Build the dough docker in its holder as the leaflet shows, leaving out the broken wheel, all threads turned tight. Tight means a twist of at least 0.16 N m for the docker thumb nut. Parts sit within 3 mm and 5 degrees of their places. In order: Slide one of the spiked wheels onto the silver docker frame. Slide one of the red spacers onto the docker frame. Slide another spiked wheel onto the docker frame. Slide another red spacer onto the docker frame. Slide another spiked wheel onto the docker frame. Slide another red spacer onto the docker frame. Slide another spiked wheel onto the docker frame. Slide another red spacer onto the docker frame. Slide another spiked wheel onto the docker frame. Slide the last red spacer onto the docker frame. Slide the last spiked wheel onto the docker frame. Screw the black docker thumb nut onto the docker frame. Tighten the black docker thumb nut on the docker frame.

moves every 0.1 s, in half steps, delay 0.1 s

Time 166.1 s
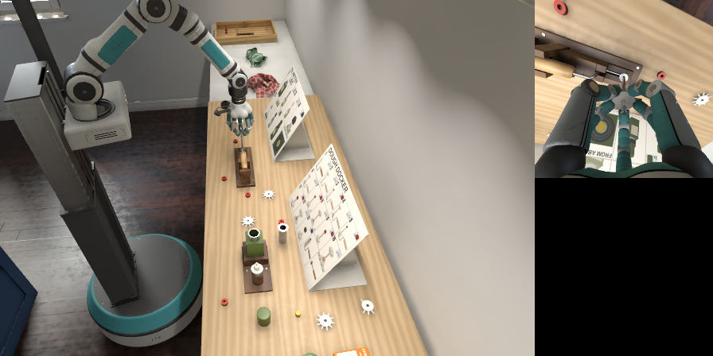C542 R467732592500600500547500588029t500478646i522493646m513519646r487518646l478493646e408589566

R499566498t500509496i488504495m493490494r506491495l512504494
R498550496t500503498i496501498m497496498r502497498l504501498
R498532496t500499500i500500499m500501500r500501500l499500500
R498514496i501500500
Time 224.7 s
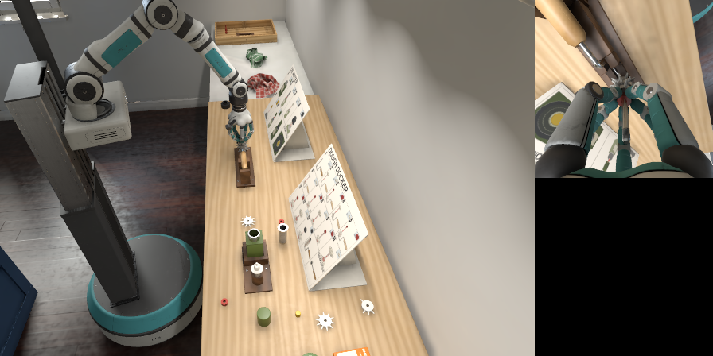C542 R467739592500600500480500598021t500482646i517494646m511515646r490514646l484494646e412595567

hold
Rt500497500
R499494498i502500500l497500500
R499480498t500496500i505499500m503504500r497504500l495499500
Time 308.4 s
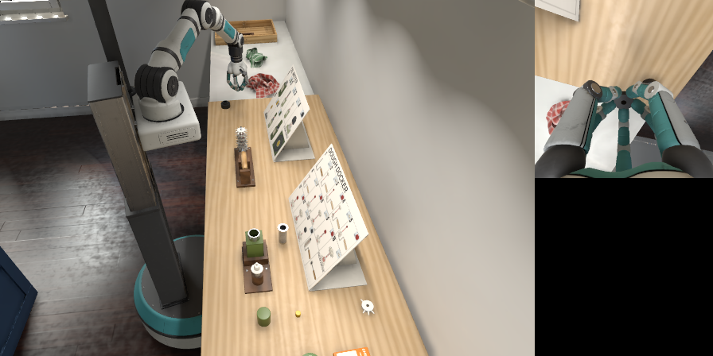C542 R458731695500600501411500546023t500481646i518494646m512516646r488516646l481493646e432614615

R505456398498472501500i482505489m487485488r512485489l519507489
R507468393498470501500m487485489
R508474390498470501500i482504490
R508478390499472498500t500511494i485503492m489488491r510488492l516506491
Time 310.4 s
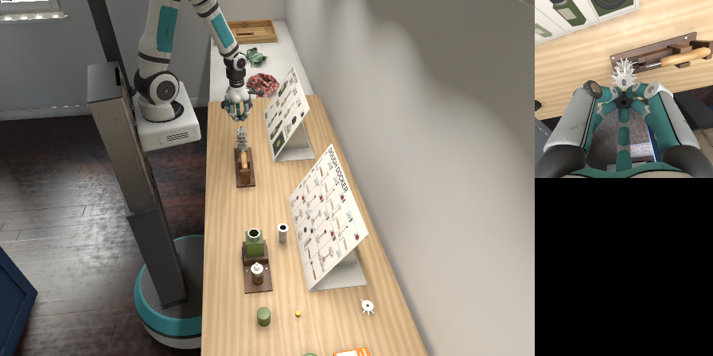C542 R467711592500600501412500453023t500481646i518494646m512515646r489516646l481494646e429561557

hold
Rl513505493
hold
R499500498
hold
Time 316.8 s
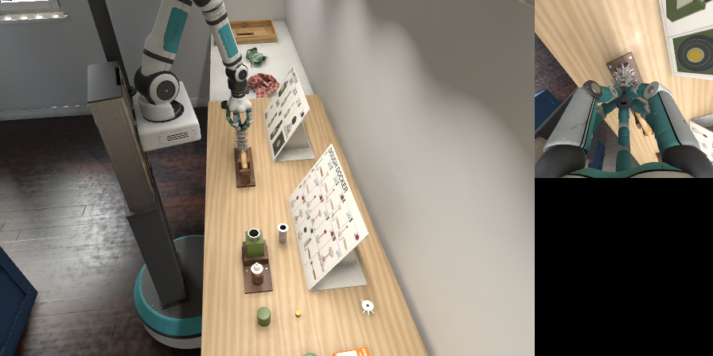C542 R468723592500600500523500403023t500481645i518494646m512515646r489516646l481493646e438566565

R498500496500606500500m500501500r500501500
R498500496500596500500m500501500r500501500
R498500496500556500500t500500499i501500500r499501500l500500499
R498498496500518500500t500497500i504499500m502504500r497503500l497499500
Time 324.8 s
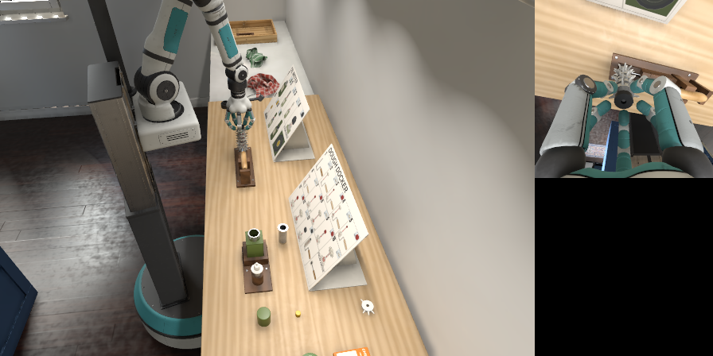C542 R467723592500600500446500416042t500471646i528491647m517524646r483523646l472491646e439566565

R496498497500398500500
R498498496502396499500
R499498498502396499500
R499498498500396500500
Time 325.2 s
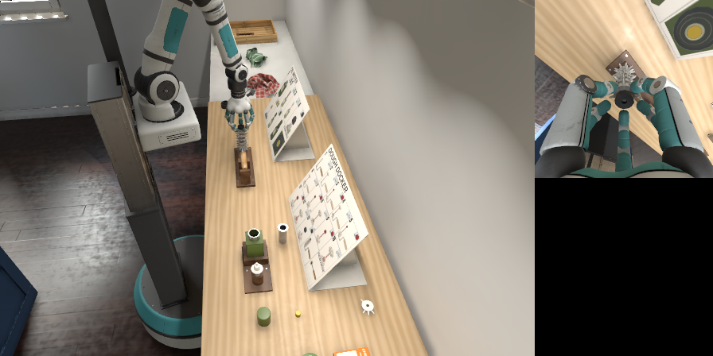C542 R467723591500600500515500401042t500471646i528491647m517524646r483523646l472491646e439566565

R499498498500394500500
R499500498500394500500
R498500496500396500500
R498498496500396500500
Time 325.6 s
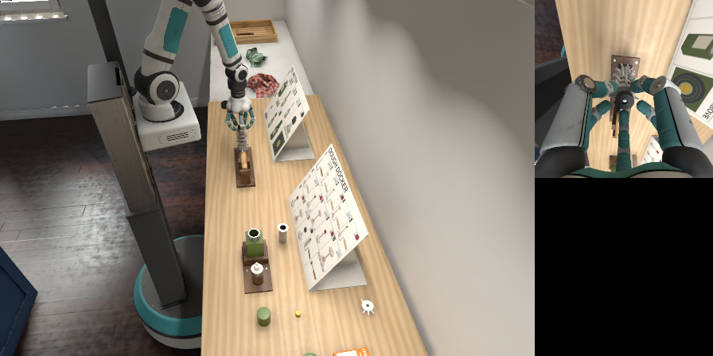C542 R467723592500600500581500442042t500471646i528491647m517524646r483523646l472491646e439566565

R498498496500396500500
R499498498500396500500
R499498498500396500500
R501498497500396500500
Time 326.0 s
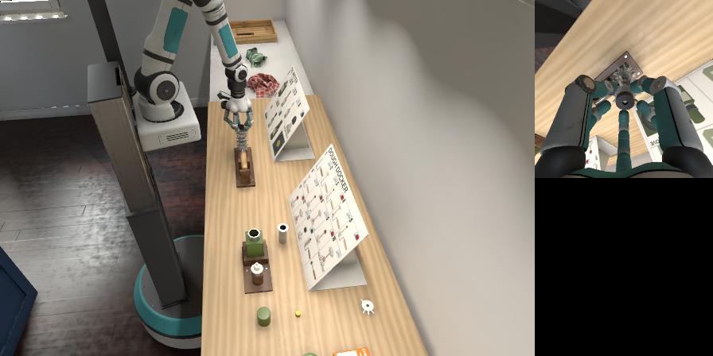C542 R467723591500600499599500516042t500471646i528491647m517524646r483523646l472491646e439566565

R499498498500396500500
R499498498500396500500
R498498496500396500500
R498498496500396500500
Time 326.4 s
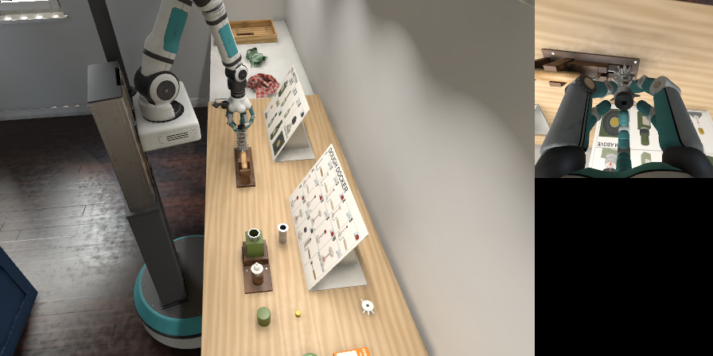C542 R467723592500600499558500581042t500471646i528491647m517524646r483523646l472491646e438566565

R499500498500394500500
R499500498500394500500
R499498498500396500500
R498498496500396500500
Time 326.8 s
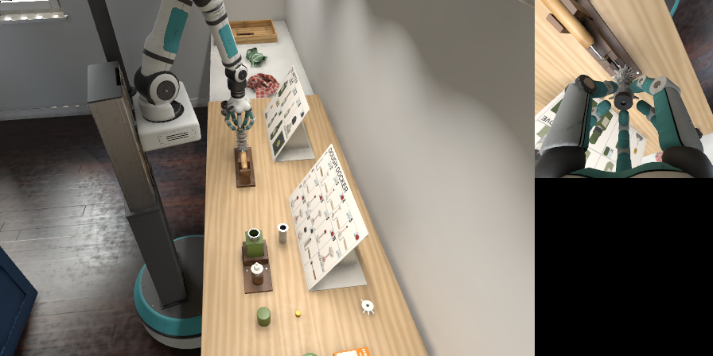C542 R467723592500600500483500599042t500471646i528491647m517524646r483523646l472491646e439567565

R498498496500396500500
R498498496500396500500
R499498498502396499500t500501500i498501500m500499500r501499500l501501500
R499498498502396499500i497501499m499498499r501498499l502501499
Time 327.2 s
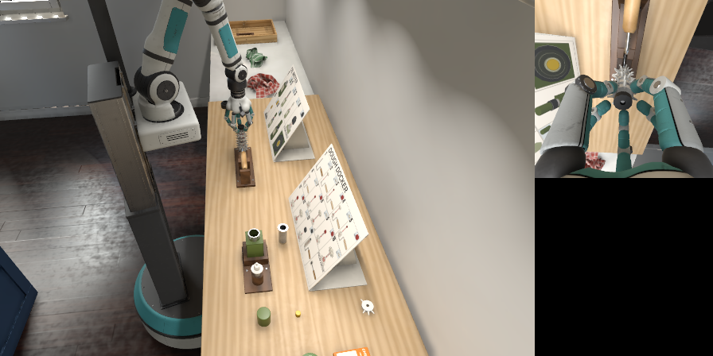C542 R467723591500600500418500558042t500471646i528491647m517524646r483523646l472491646e439566565

R500498496500396500500i499500500m500500501r500499500l501500500
R500498496500396500500t500503500i496501500m498498500r502497500l503501500
R499498498500398500500t500507500i494502500m496495500r504495500l506502500
R499498498500430500500t500510500i493502500m494492500r506492500l509503500
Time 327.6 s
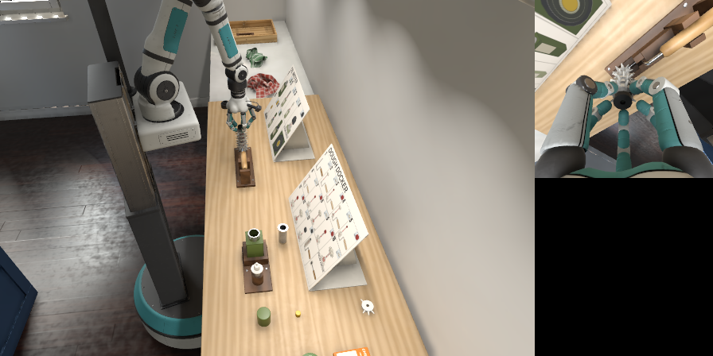C542 R467723591500600500401500483040t500472646i526491647m517523647r484522646l473491646e439566565

R499500498500472500500t500505500i495502500m497497500r503497500l504501500
Rt500505500i495502500m497496500l504501500
Rt500503499i497501499m498498499r502497499l503501499
R498498496500504500500t500508496i490503494m494491495r508489494l511503495
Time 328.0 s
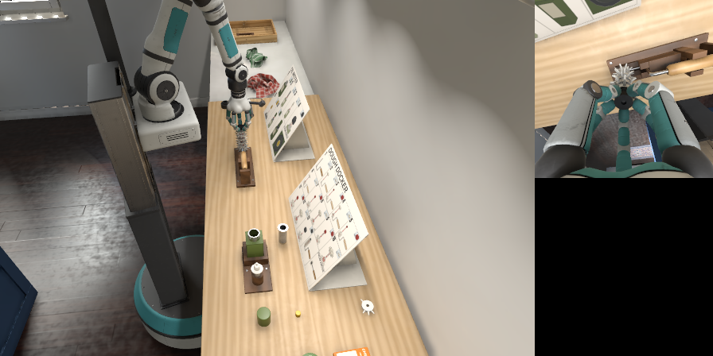C542 R468723592500600500412500453027t500479647i520494647m512517647r487518647l479493647e439566565

R498500496500536500500t500513493i483505490m489485490r512482489l517506490
R498500496500576500500t500510494i487504492m492489492r510486491l514504492
R498498496500600500500t500509495i489505494m492491494r509487492l512503494
R498498496500604500500t500511494i487506492m491489492r510485490l514504492
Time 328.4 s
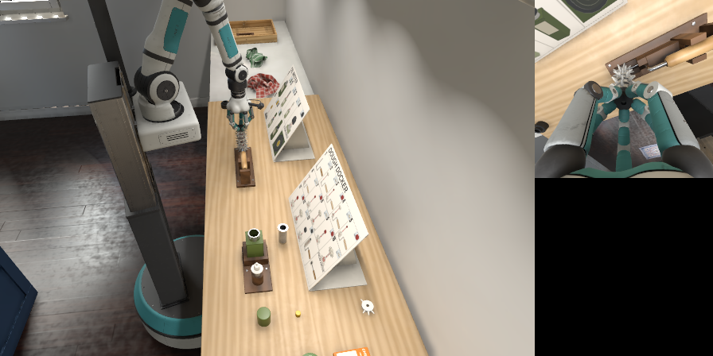C542 R467723592500600500402500480023t500481646i518493646m512515646r488517647l481494646e439567565

R498498496500604500500t500513493i484507490m489486490r512482488l517505490
R499498498500604500500t500514492i482508489m488485489r512481487l519505489
R499498498500606500500
R499498498500606500500i483508489m488486489
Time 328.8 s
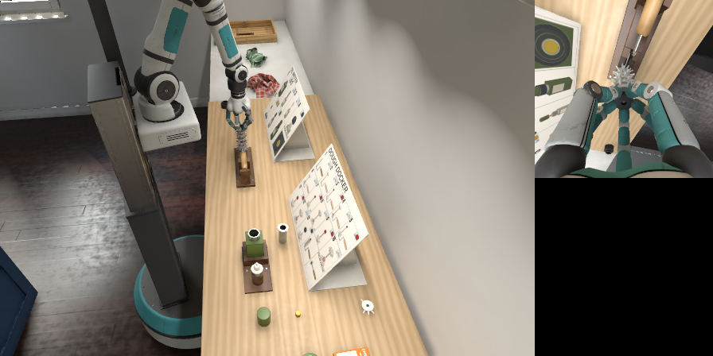C542 R467723592500600500416500555023t500481646i518493646m511515646r488517646l481494646e439567565

R498498496500604500500
R498498496500604500500
R498498496500604500500
R498498496500606500500
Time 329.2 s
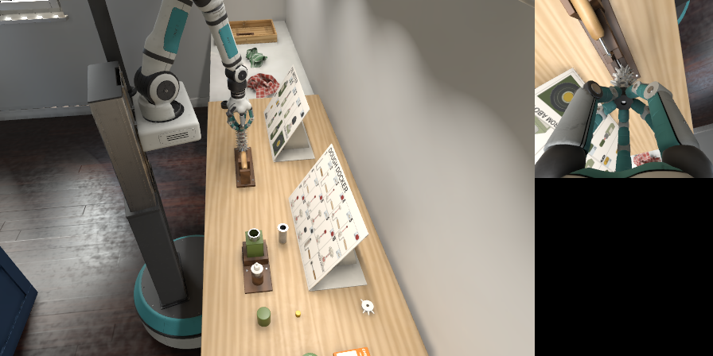C542 R467724592500600500480500598023t500481646i518494646m511515645r488517646l481494646e439567565

R498498496500606500500
R498498496500604500500
R498498496501604502500
R500498496501606502500
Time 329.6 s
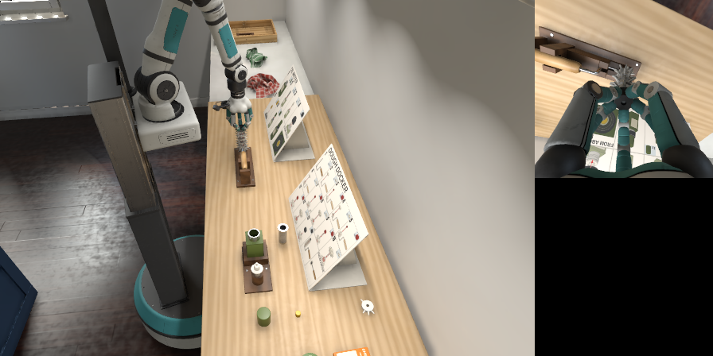C542 R467724592501600500556500583023t500481646i518494646m511515645r488517646l481494646e439567565

R500498496500606500500
R498498496500604500500
R498498496500604500500
R498498496500604500500
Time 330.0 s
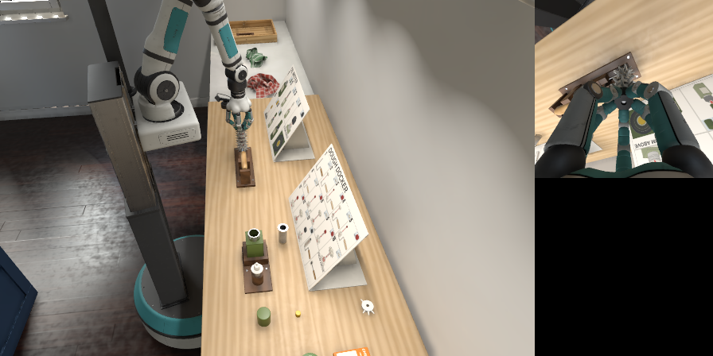C542 R467723592500600500598500519023t500481646i518494646m511515645r488517646l481494646e439567565

R498498496501604502500
R498498496501606502500
R498498496500606500500
R498498496500604500500i483509489m488487490l518504489
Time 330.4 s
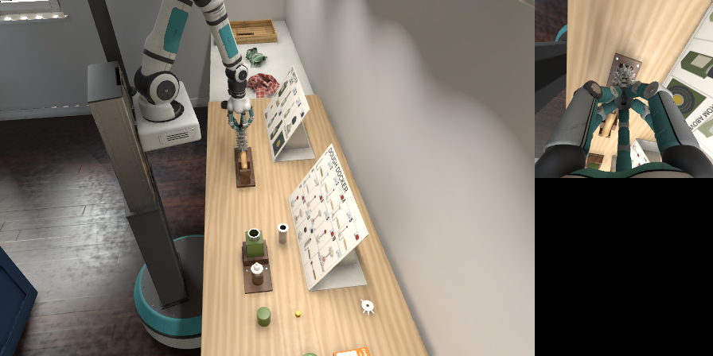C542 R467723592500600500582500443023t500481646i518493646m511515645r488516646l481494646e439567565

R498498496500604500500t500513493i484508490m488487491l518504490
R498498496500604500500t500506497i492504496m494494496r506491495l509502496
R498498496500604500500t500500499i500499500m501500500r501500500l500501500
R498498496500606500500t500499500r500501500l499500500
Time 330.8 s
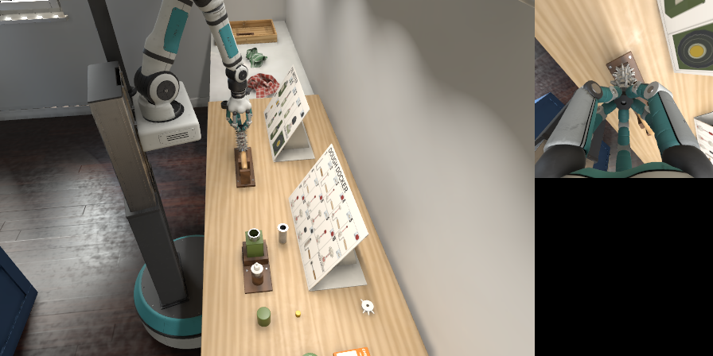C542 R467723592499600500518500402023t500481646i518494646m511516646r488517646l481494646e439567565

R500498496500606500500i501500500m500501500
R500498496500584500500t500500499m500501499r499500499l500500499
R499498498500544500500t500499499i502501499m500502499r499501499l500500499
Rt500495500i505500499m503504500r496504500l496498499
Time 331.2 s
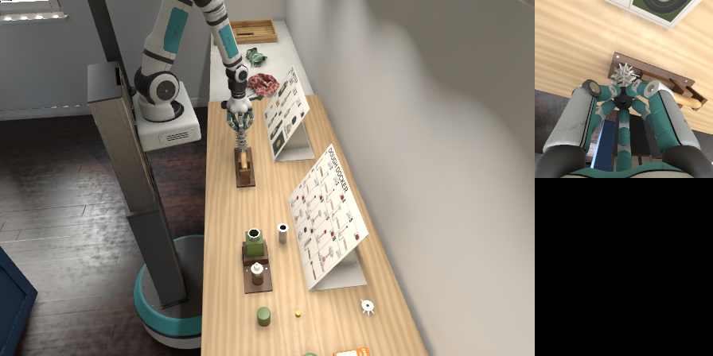C542 R468723591499600500448500415027t500478646i520491646m512516646r487518647l479494646e439567565

Rt500492500i508499500m505506501r496506501l492496500
hold
Rt500497500i504499501m503504501l496498501
R498500496502480499500r499501500
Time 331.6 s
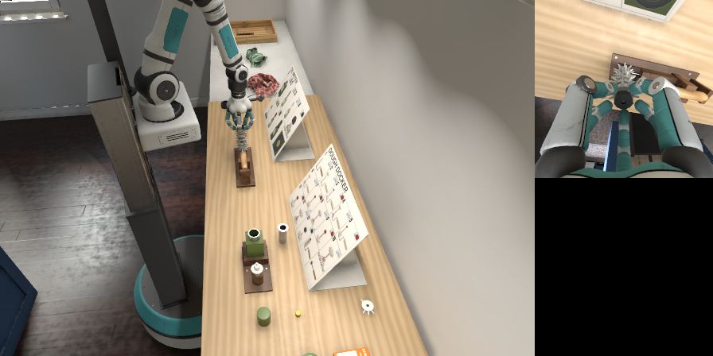C542 R467723592499600500443500418040t500471646i527491646m516522646r484523647l473491646e439567565

R498500496502438499500
R499498498499408498500
R499498498499398498500
R499498498500396500500
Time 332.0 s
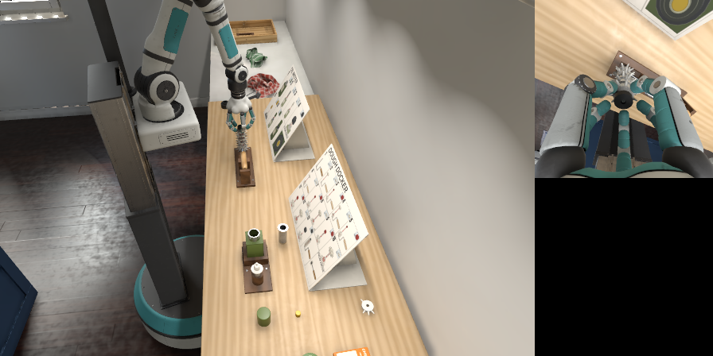C542 R467724591500600500480500402042t500471646i528491647m517523646r483524647l472491647e439567565

R498498496500396500500
R501498497500394500500
R499498498500394500500
R499498498500396500500
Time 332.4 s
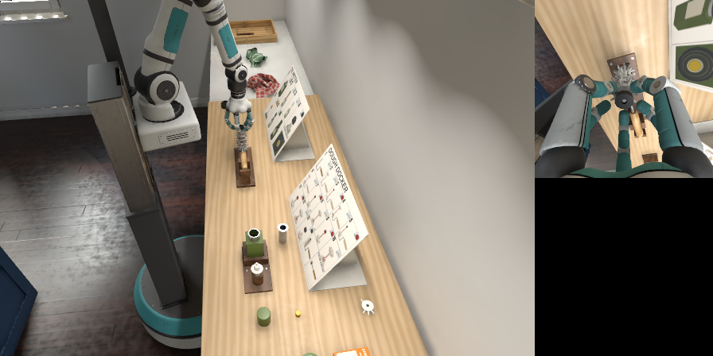C542 R467723591500600500555500417043t500471646i528491647m517523646r483524647l472491647e439567565

R498498496500396500500
R498498496500396500500
R498500496500396500500
R499500498500396500500
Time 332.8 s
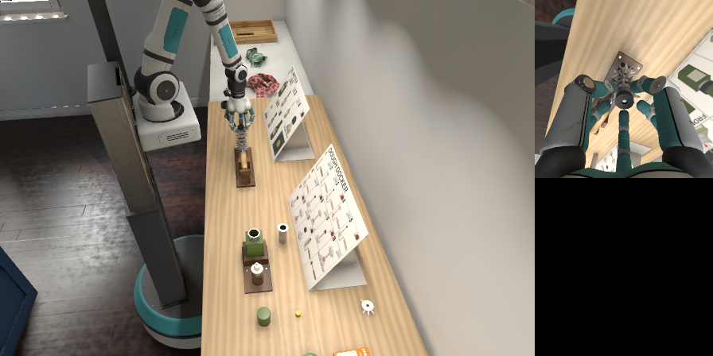C542 R467723591500600500598500480043t500471646i528491647m517523646r483524647l472491647e439567565

R499498498500396500500
R499498498500396500500
R498498496500396500500
R498498496500396500500
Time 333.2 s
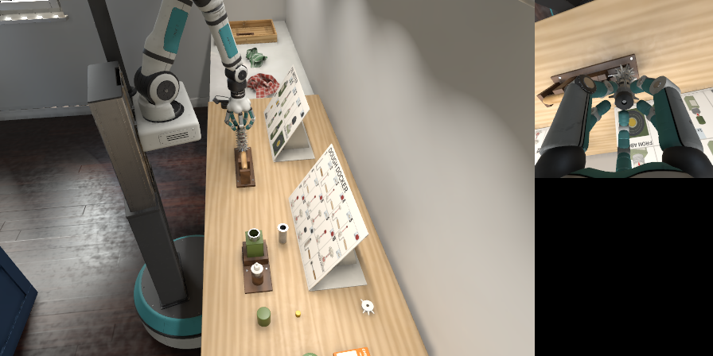C542 R467724592500600500583500556043t500471646i528491647m517523646r483524647l472491647e439567565

R499498498500396500500
R499498498500394500500
R499498498500394500500
R498498496500396500500
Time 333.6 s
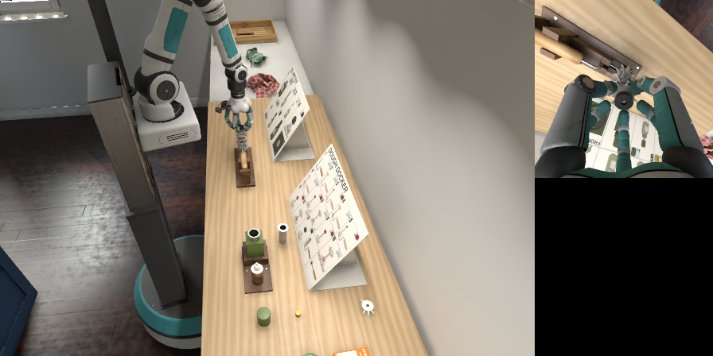C542 R467723592500600500519500598043t500471646i528491647m517523646r483524647l472491647e439567565

R500498496500396500500
R501500497500396500500
R499500498500396500500
R497498499500396500500
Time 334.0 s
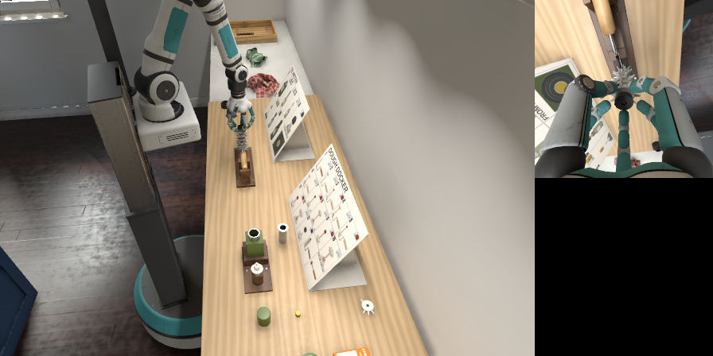C542 R468724591500600500444500583043t500471646i528491647m517523646r483524647l472491647e439567565

R498498496502396499500t500501501i498501500m499499500r501499500l502501500
R498498496502396499500t500502500i496501499m498497499r503496499l504501499
R498498496500396500500t500501500i499501500m499499500r501498500l501501500
R499498498499394498500t500503500i497501500m498497500r502496500l503501500
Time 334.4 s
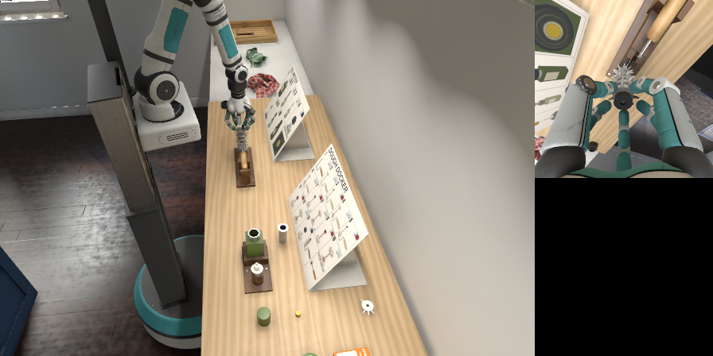C542 R467724591500600500402500519040t500472647i526491646m517523646r484523647l473491646e439567565

R499498498502402499500t500506500i494502500m496495500r503496500l506502500
R499498498500440500500t500509500m494492500r503496500l509503500
R500498496500478500500t500505500m497497500r503496500l504501500
Rt500505500i496501500m497496500r503496500l505501500
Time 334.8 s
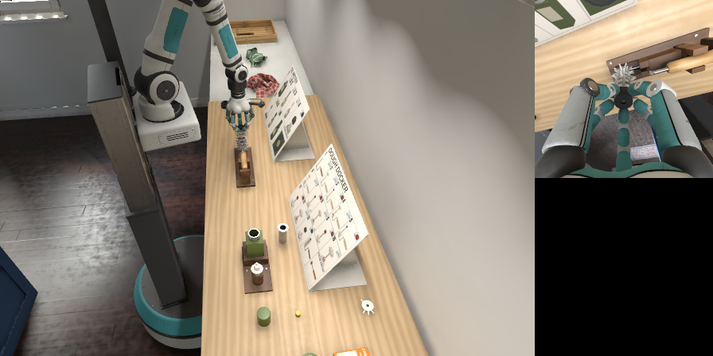C542 R467723592500600500411500455029t500478647i522493646m513518646r487518647l478493647e439567565

Rt500503499i497501499m498496498r503496498l504501498
R498500496500508500500t500509495i489503494m493490493r508490493l512504493
R498500496500544500500t500514492i483506489m489484489r512484488l519507488
R499500498500584500500i484506490m489486490r511485489l518506489
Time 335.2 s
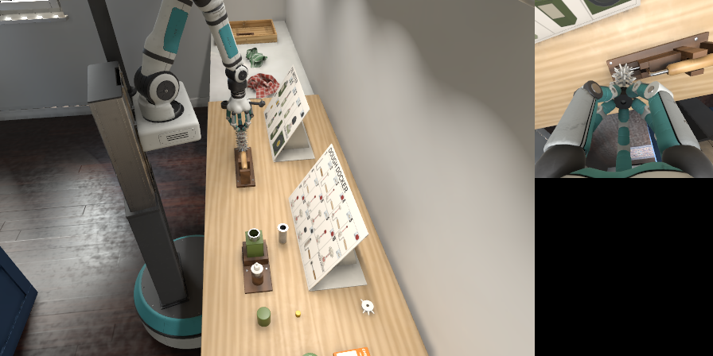C542 R467723591500600500411500455025t500479647i519494646m512516646r488517647l480493647e439567565

R499498498500602500500t500514492i484507490m489485489r510483489l519506489
R498498496500604500500m488485489
R498498496500604500500
R498498496500606500500i484507490r509482489l520505489
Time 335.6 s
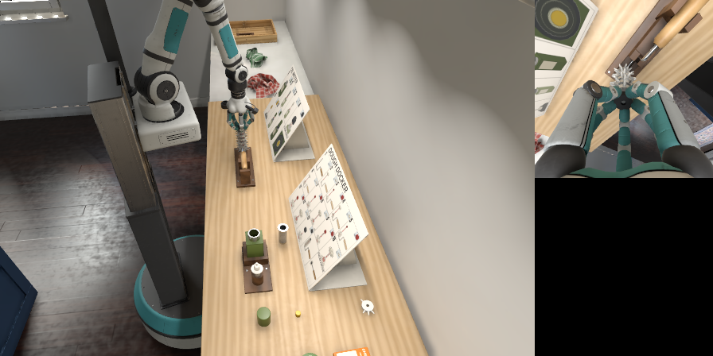C542 R467724591500600500403500523023t500481646i518493645m511515646r489517646l481494646e439567565

R499498498500606500500
R498498496500604500500
R498498496500604500500
R498498496500606500500
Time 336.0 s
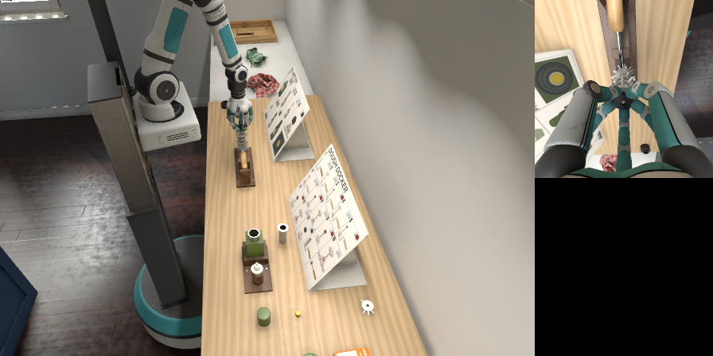C542 R468724592500600500448500585023t500481646i518494645m511515646r489517646l481494646e439567565

R498498496500606500500
R498498496500604500500
R498498496501604502500
R498498496501604502500
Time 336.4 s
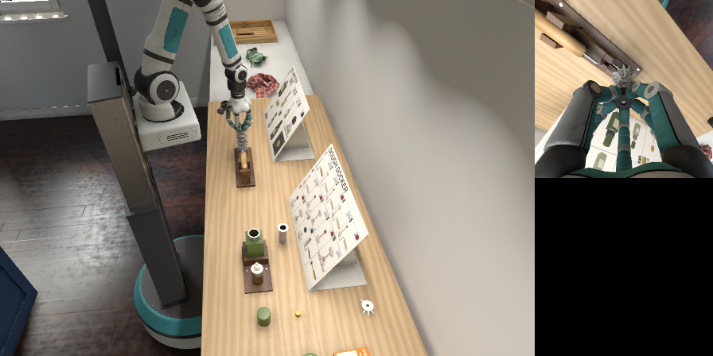C542 R467724592501600500524500597023t500481646i518494645m511515646r489517646l481494646e439567565

R500498496500606500500
R498498496500606500500m490484489r508481488
R497498495500604500500
R497498495500604500500
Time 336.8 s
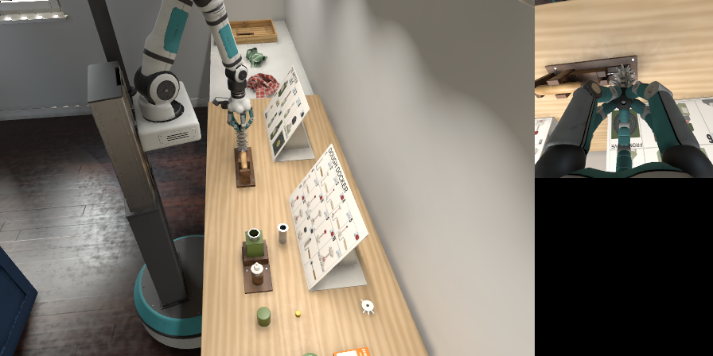C542 R468724592500600500586500551023t500480646i518494645m511515646r489517646l481494646e439567565

R498498496501606502500
R498498496501606502500
R500498496500604500500
R498498496500604500500t500515492i485508491m489485490r508482489
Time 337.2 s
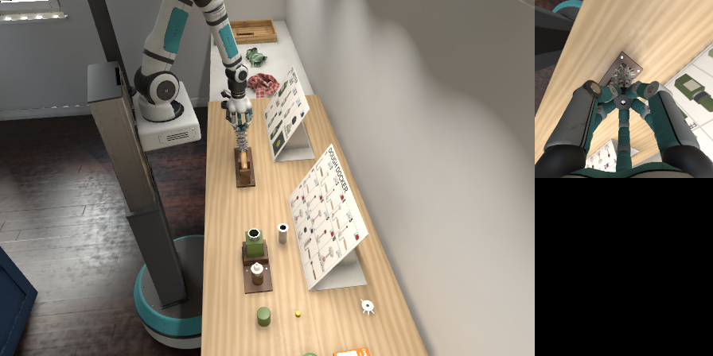C542 R467724592500600500597500475023t500480646i518493645m511515645r489516646l481494646e439567565

R498500496500604500500
R498498496500606500500
R498498496500606500500t500513493i487507492m491487492r507485491l517505490
R498498496500604500500t500505498i494503498m496494497r503493497l507502497
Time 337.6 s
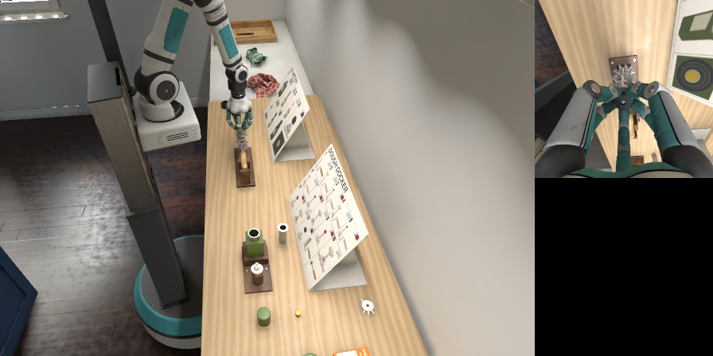C542 R467724592500600500551500414023t500480646i518494645m511515645r488516646l481493646e439567565

R499498498500604500500t500499500i500499500m500499500r501500500l501500500
R499498498500604500500i501500500m501500500r500500499l499500500
R499498498500604500500m500501499r500500499
R499500498500578500500t500500499i501501499m500501499r499500499l500499499
